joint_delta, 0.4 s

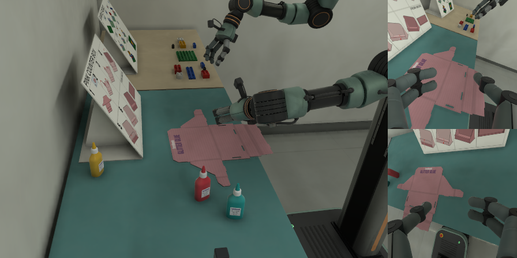R joints 3 21 99 45 -70 83, 546 -252 1033, 48 40 -78, 23 -92 -33, 59, tips 0 -45 144, 12 32 133, -12 32 133. L joints 24 6 61 66 -83 9, 566 90 1021, 12 -85 -51, -96 -24 17, 60, tips 0 45 145, 12 -32 133, -12 -32 133. Torso joints 931. Base. Camera 841 962 1525, -16 -83 -53, -99 17 3

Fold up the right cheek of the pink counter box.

R653376372318300546477t500518491i500492495m500492495 L528428506312473603479t500483491i500506497m500506497 B500500500
